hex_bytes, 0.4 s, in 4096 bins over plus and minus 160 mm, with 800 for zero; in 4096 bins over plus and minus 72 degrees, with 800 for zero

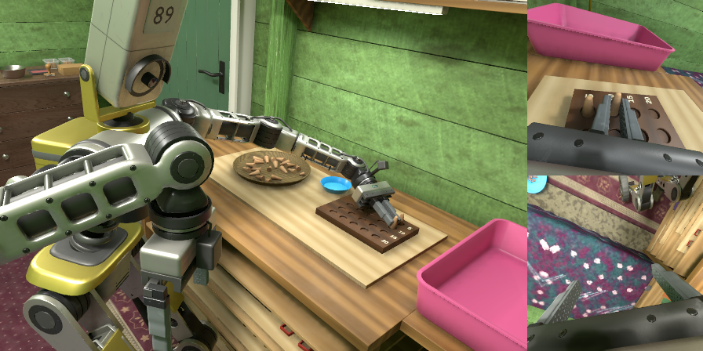R -79 382 399, 0 100 0, 23 0 97, 110. L 394 582 971, 42 35 -83, -89 -2 -46, 15. Base. Camera 636, 3 43 90, 100 -6 0

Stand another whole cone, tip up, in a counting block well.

8008008008008008000007CF7FC81A7F47FF803C5F800800800
